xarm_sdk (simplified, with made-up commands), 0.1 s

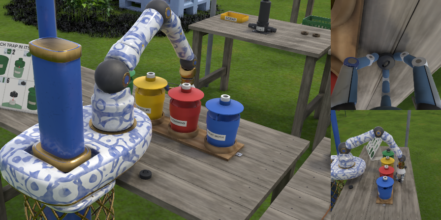R 582 39 15, 0 -1 -100, 99 -17 0, 40, tips 0 -27 146, 25 14 146, -25 14 147. Base. Camera -883 -861 875, 74 51 -44, 58 -81 4
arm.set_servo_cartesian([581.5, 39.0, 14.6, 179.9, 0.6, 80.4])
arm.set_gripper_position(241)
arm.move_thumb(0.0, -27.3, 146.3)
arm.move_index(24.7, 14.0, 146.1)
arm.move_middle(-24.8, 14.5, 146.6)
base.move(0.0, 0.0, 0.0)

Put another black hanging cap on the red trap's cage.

arm.set_servo_cartesian([580.6, 39.2, 23.3, 180.0, 0.5, 80.4])
arm.set_gripper_position(134)
arm.move_thumb(0.0, -15.3, 141.3)
arm.move_index(9.7, 5.0, 139.1)
arm.move_middle(-7.8, 4.5, 138.6)
